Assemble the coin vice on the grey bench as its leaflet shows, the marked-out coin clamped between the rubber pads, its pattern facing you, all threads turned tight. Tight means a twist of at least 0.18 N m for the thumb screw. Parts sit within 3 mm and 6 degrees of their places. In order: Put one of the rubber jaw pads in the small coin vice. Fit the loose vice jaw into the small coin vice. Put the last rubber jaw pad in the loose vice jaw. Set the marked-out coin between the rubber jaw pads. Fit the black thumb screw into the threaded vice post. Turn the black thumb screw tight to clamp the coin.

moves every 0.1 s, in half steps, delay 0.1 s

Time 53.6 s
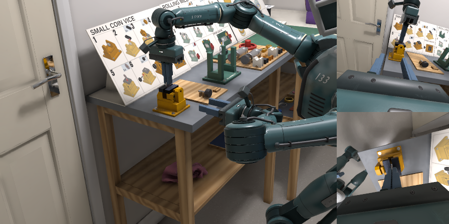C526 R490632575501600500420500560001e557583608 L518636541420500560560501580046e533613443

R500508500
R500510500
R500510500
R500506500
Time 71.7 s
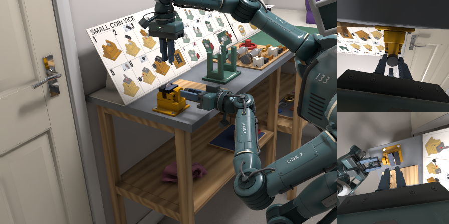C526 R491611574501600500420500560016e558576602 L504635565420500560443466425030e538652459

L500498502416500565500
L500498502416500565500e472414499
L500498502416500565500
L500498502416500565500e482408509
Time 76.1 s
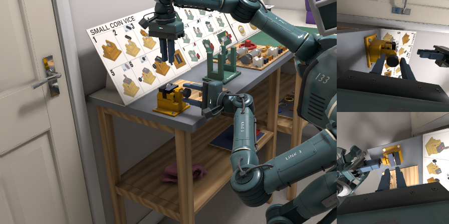C526 R491612574501600500420500560016e558576602 L503635566420501560495400494040e544662462

L502500500591500432500e563576535
L500500500590500434500
L500500500590500434500
L500500500591500432500
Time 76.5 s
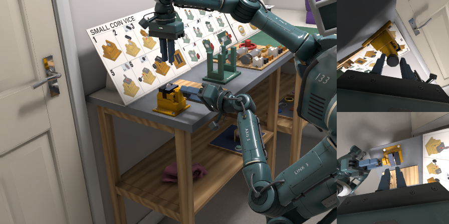C526 R491611574501600500420500560016e558576602 L503635566420500561451441436040e559677471

L500500500591500432500e582546561
L500500500591500432500e569530552
L500500498591500432500e541514530
L500500498591500432500e515504509
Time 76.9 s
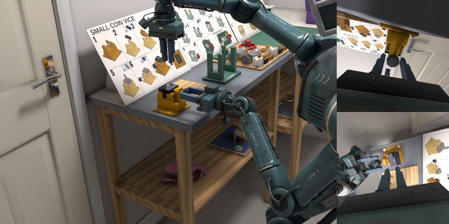C526 R491611574501600500420500560016e558576602 L503635566421500561441522422040e573684481

L500500500591500432500e496500497
L500500502593500432500e498500500
L502500502593500432500e498500498
L502500500586500437500e504500503
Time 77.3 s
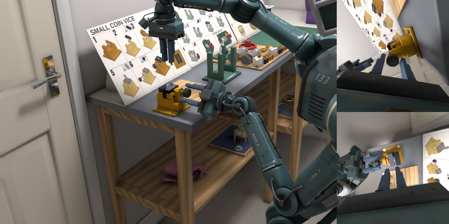C526 R491612574501600500420500560016e558576602 L503635565420500560471588462040e573684481

L500500500553500459500
L500500500e504500503
L500500500502500498500e497500495
hold
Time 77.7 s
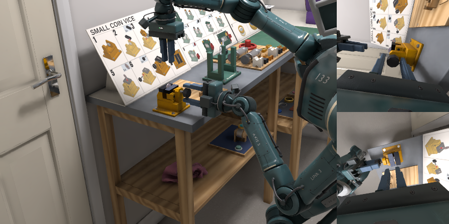C526 R491611574501600500420500560016e558576602 L503635566420500560495600492040e574684482

hold
L500500500500500500480
hold
hold
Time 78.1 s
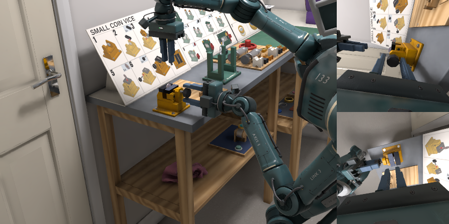C526 R491611574501600500420500560016e558576602 L503635565420500560494600493032e574684482

hold
L500500500493500505500
L500500500464500526500
L500500500433500550500
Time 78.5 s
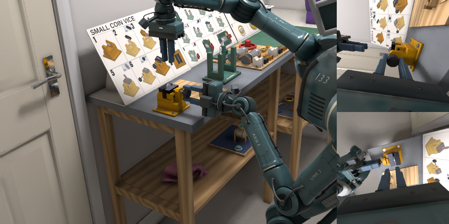C526 R491611574501600500420500560016e558576602 L503635565420500560491599488030e571683480

L500500500417500561500e418458439
L500498500414500565500
L500498500414500565500e422442448
L500498502416500563500
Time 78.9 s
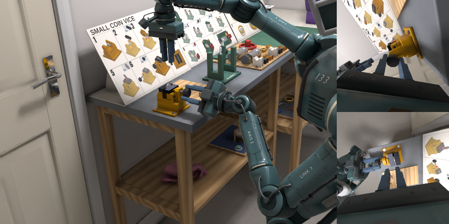C526 R491612574501600500420500560016e558576602 L503635566420500560452560436030e554673468

L500498502416500563500e436430463
L500498502416500565500
L500498502416500565500e446420473
L500498502416500565500
